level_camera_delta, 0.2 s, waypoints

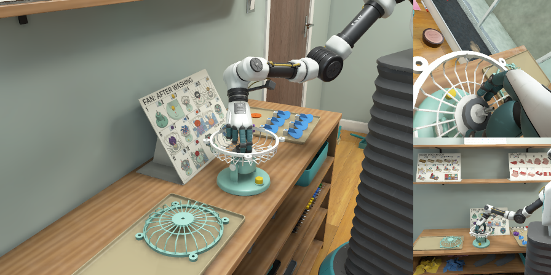R 103 502 1043, 0 100 0, 0 0 -100, 56, tips 15 11 124, 24 82 126, 7 82 126, -10 41 66, -21 40 59. Base. Camera 627, -1 41 91, 100 2 0

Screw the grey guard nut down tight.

R501500501500499499499t500500500i500500500l500500500 B500500500
